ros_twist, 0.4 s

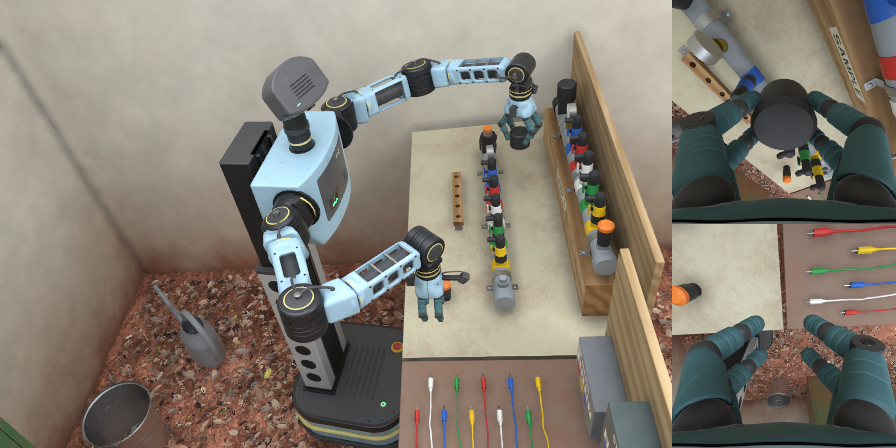R 406 -248 217, 0 0 -100, 12 -99 0, 35, tips 18 -25 131, 19 26 131, -19 25 131, -19 -25 131. L 565 380 269, 0 -1 -100, 91 -42 0, 40, tips 19 28 130, 19 -28 131, -19 -28 131, -19 28 131. Base. Camera 659 -1130 1380, -33 66 -67, 94 27 -20

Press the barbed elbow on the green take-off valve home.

right_twist: {linear: {x: 0.001, y: -0.008, z: -0.002}, angular: {x: 0.01, y: 0.00, z: 0.00}}
right_gripper: {position: 0.035}
right_thumb: {thumb_x: 0.000, thumb_y: 0.000, thumb_z: 0.000}
right_index: {index_x: 0.000, index_y: 0.000, index_z: 0.000}
right_middle: {middle_x: 0.000, middle_y: 0.000, middle_z: 0.000}
right_ring: {ring_x: 0.000, ring_y: 0.000, ring_z: 0.000}
left_twist: {linear: {x: 0.001, y: -0.008, z: 0.002}, angular: {x: 0.00, y: 0.00, z: 0.00}}
left_gripper: {position: 0.025}
left_thumb: {thumb_x: 0.000, thumb_y: 0.000, thumb_z: 0.000}
left_index: {index_x: 0.000, index_y: 0.000, index_z: 0.000}
left_middle: {middle_x: 0.000, middle_y: 0.000, middle_z: 0.000}
left_ring: {ring_x: 0.000, ring_y: 0.000, ring_z: 0.000}
cmd_vel: {linear: {x: 0.001, y: -0.001}, angular: {z: 0.003}}
